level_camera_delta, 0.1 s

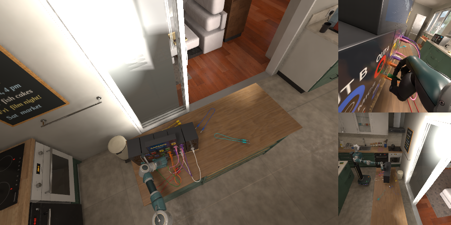R -211 1229 340, 15 89 43, 93 -28 25, 1, tips 17 35 106, 20 56 108, 6 45 63, -10 44 55, -22 42 51. Base. Camera 2213, -12 84 53, 99 14 0

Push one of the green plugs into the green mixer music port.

R499502500501500500499t502512494i501488492m500500500r500500500l500500500 B500500500
